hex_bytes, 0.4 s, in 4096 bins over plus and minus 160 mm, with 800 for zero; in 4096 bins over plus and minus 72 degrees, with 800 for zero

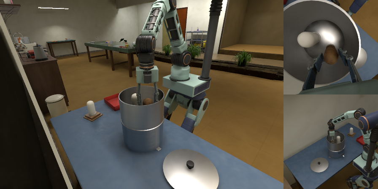R 16 346 609, 1 100 0, 100 -1 4, 62. Base. Camera 593, -2 43 90, 100 4 0

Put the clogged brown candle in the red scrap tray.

7FD7FF8047FE800DC38DC800800800
